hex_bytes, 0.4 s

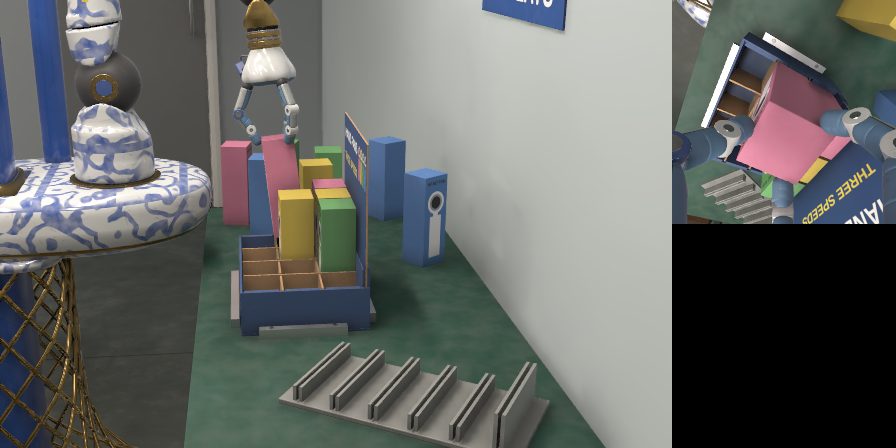R -102 311 1464, 12 99 -9, 99 -11 11, 58, tips 0 -33 146, 35 19 146, -33 18 147. Base. Camera 569, 0 31 95, 100 0 0

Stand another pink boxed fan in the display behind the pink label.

7B386386580C7C1818B1E800800800800800800800800800800800800
